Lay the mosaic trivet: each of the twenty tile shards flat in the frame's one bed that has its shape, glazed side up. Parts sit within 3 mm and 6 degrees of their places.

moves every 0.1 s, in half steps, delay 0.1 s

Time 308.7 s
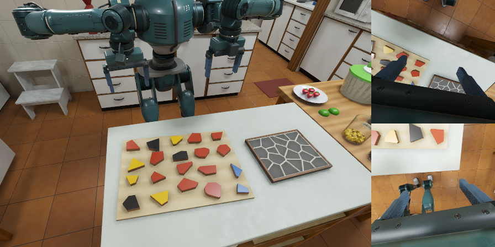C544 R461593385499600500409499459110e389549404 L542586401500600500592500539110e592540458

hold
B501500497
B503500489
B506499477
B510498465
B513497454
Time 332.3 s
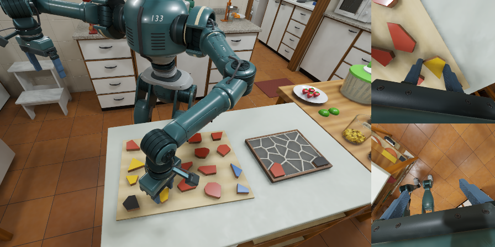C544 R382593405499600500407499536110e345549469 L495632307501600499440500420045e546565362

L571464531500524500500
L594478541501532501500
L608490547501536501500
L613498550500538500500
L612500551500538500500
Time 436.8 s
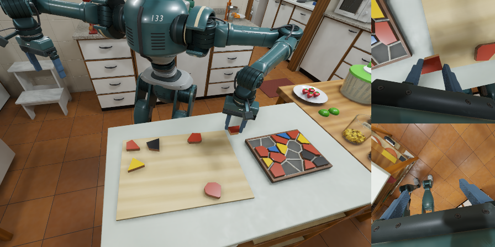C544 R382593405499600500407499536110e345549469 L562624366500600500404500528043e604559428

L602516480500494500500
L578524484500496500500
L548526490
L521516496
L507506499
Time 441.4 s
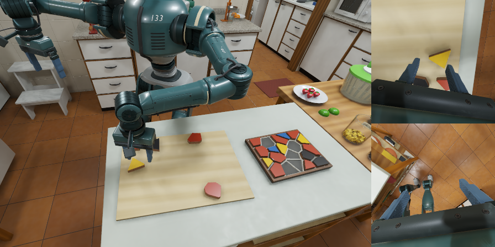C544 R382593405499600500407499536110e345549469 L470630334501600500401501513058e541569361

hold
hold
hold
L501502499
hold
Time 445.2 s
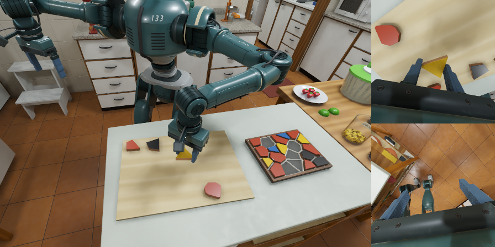C544 R382593405500600500407499536110e345549469 L518624334500600499418500558047e581563381

L629500505500538500500
L629500505500538500500
L627500503500538500500
L627500503500538500500
L627500503501538499500
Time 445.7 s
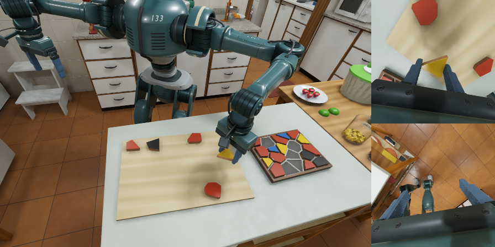C544 R382593405500600500407499536110e345549469 L552624335499600499443500582047e596562400

L629500505501538499500
L629500505500538500500
L627502503500538500500
L629504502499538499500
L629510502499538499500
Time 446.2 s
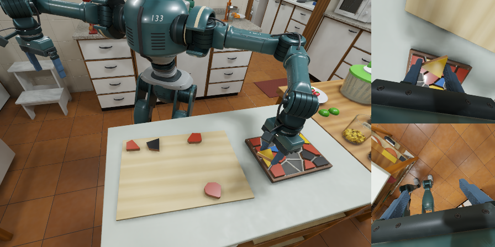C544 R382593405499600500407499536110e345549469 L586624336499600500474499597047e600560411

L622516503500536500500
L595524504500528500500
L558526500499518499500
L525518501
hold
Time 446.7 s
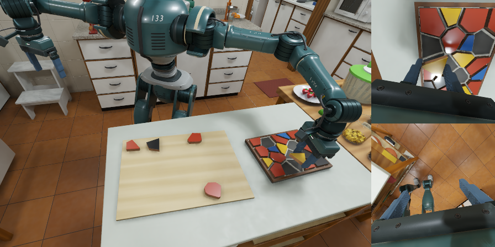C544 R382593405499600500407499536110e345549469 L611629337500600500498500600047e600560411

L500500500500502500500
hold
hold
L497508500
L497516500
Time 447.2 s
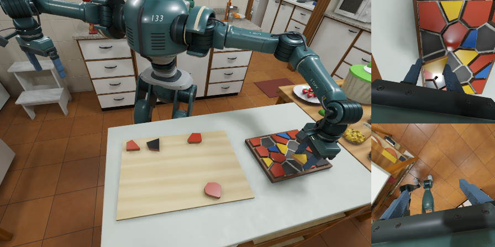C544 R382593405499600500407499536110e345549469 L611630337500600500499500600047e600560410

L500520500
L500522500
L500520500
L500516500
L500508500
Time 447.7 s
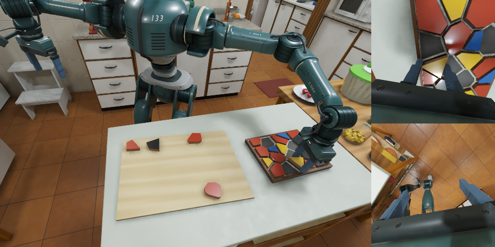C544 R382593405499600500407499536110e345549469 L611635337500600500499500600047e600561409

L500504500499500499506
hold
hold
hold
L500498500
L500488500
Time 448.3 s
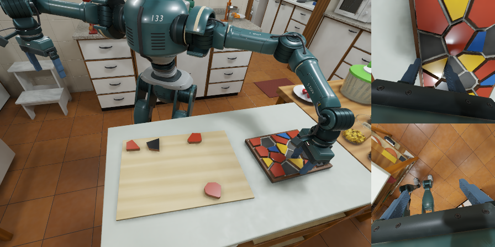C544 R382593405499600500407499536110e345549469 L611636337500600499499501600053e600561409

L499476501
L487468501e505504511
L472468502500504500497
L446472504500510500497
L421476509500514500500
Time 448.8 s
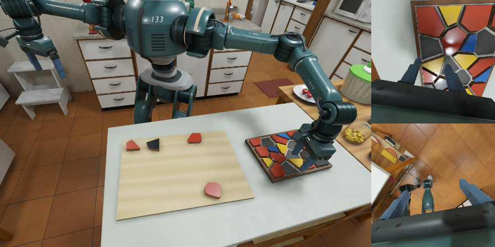C544 R382593405499600500407499536110e345550469 L607629337500600499501501600050e601561413

L396486513501516501500
L381494514501518501500
L377498512501520499500
L374500512501520499500
L374500512501520501500
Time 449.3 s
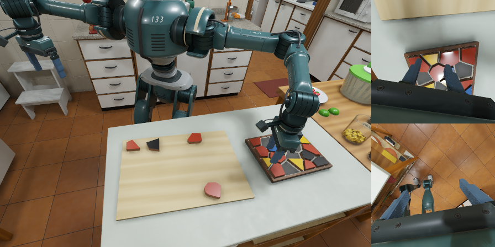C544 R382593405499600500407499536110e345550469 L578627340501600500517500598050e600560411

L375500514500520503500
L375500514501520501500
L375500514501520501500e472508441
Re500494503 L374500512500522500500e465502434
L375500511500520500500e459502428
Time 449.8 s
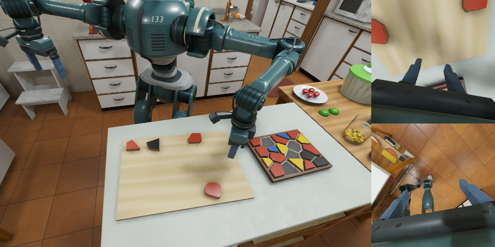C544 R382593405499600500407499536110e345549469 L547626344500600500533500594050e596563401

L375500511500520500500e451506425
L375500514501520501500
L375500514500520500500
L377500512500520500500
L375500511501520501500
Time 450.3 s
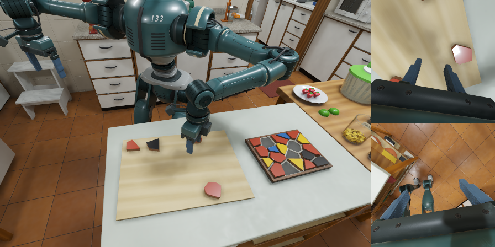C544 R382593405499600500407499536110e345549469 L511626348501600500552500585050e577565377

L375500511500520503500
L375502514499522501500e397502441
L374502512500520500500
L375506511500520500500
L381514511500520503500
